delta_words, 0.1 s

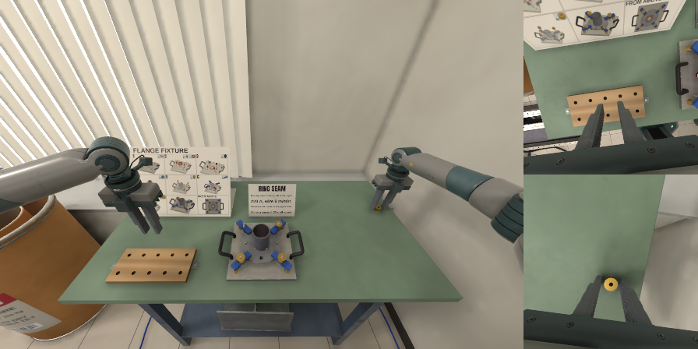R 527 580 557, -1 100 0, 100 1 0, 38. L -341 452 342, 0 100 0, 100 0 0, 29. Base. Head 0 35. Camera 748, 0 58 81, 100 0 0

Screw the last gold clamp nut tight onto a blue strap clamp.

R down 2 tipaway 0 close 3 L right 0 B500500500
